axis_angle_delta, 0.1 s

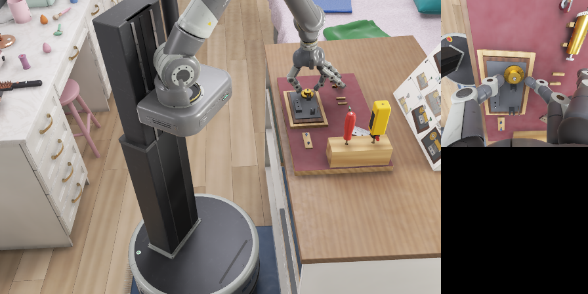R 323 431 90, 5 4 -100, 85 53 6, 42, tips 0 -33 175, 30 121 160, 0 32 178, -30 123 159. Base. Camera 776 -868 1066, -41 61 -68, 86 51 -6

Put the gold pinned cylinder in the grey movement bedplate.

position: 0.4 1.0 2.6; gripper: 4.2; thumb: 0.0 0.0 0.0; index: 0.0 0.3 -0.2; middle: 0.0 0.1 0.0; ring: 0.0 0.1 -0.2
